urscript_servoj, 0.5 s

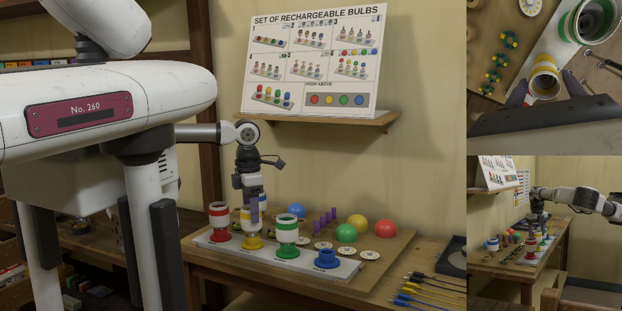R joints -68 107 86 117 73 85 -7, 663 52 925, 0 0 -100, -67 -74 1, 68. Torso joints 580. Base. Camera -325 -634 1378, 78 58 -23, 58 -81 -6
servoj([-1.1782, 1.8641, 1.5085, 2.0445, 1.2755, 1.4912, -0.1296])
rq_move(96)
set_torso([0.580])
set_base([0.000, 0.000, 0.0000])

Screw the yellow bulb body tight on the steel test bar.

servoj([-1.1790, 1.8950, 1.5239, 2.0464, 1.2586, 1.4660, -1.1898])
set_torso([0.579])
set_base([0.000, 0.000, -0.0005])
